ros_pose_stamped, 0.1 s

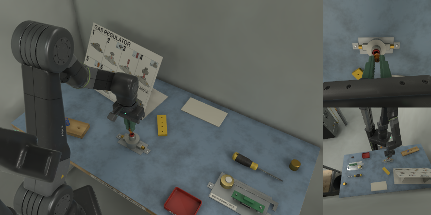R 298 -338 111, 1 1 -100, 80 60 1, 11. Base. Camera -413 -143 1010, 62 -29 -73, -42 -91 0
pose: {position: {x: 0.2979, y: -0.3383, z: 0.1110}, orientation: {x: 0.447, y: 0.895, z: 0.004, w: 0.001}}
gripper: {position: 0.0108}
base: {forward: 0.0000, left: 0.0000, turn_left: 0.000}

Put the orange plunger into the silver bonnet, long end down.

pose: {position: {x: 0.2962, y: -0.3415, z: 0.1064}, orientation: {x: 0.419, y: 0.908, z: 0.000, w: 0.001}}
gripper: {position: 0.0001}
